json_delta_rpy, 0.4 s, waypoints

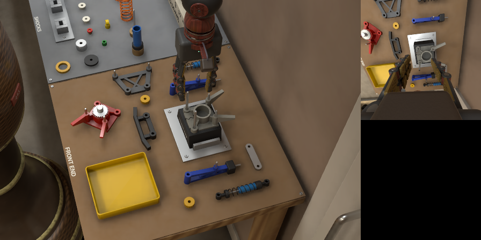R 669 -4 172, -1 0 -100, 92 38 -1, 56. Camera 738 -822 1191, -7 57 -82, 99 15 2

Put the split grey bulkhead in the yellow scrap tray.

{"arm": {"position": {"x": 22.3, "y": 1.3, "z": -8.6}, "rotation": {"roll": 0.0, "pitch": -0.5, "yaw": 3.8}}}
